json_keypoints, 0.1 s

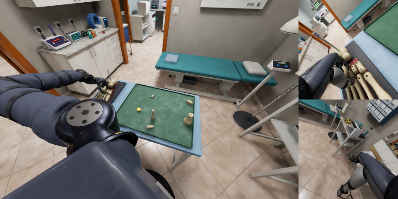R 383 -492 285, 0 0 -100, 99 -17 0, 96, tips 15 -12 123, 21 106 124, 4 106 125, -13 107 122, -28 104 102. L 199 730 65, -1 0 -100, -85 -53 1, 23, tips 15 -21 125, 14 -73 125, 6 -44 67, -9 -40 60, -20 -39 55. Base. Head 51 48. Camera 100 61 590, 43 52 -74, 77 -63 0
{"right": {"points": [383.1, -492.0, 404.8, 326.2, -481.8, 284.7, 440.5, -501.6, 284.9], "thumb": [14.9, -12.1, 123.1], "index": [21.1, 105.7, 124.2], "middle": [3.9, 106.3, 125.3], "ring": [-12.5, 106.7, 121.6], "little": [-28.2, 104.4, 102.2]}, "left": {"points": [200.8, 730.3, 184.5, 181.2, 718.6, 64.8, 217.3, 741.1, 64.3], "thumb": [15.3, -20.6, 124.9], "index": [14.4, -72.7, 125.3], "middle": [6.5, -43.7, 66.8], "ring": [-9.5, -40.2, 59.7], "little": [-20.2, -38.9, 55.5]}, "base": [0.0, 0.0, 0.000], "head": [0.884, 0.831]}

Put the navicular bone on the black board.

{"right": {"points": [383.0, -492.2, 404.7, 326.2, -481.9, 284.6, 440.5, -501.5, 284.9], "thumb": [14.9, -12.0, 123.1]}, "left": {"points": [200.8, 730.3, 184.6, 180.4, 718.1, 64.9, 218.1, 741.6, 64.3], "thumb": [15.3, -19.6, 124.9], "index": [14.4, -73.3, 125.4], "middle": [6.5, -43.7, 70.8], "ring": [-9.4, -40.2, 62.7], "little": [-20.2, -38.9, 57.5]}, "head": [0.882, 0.831]}
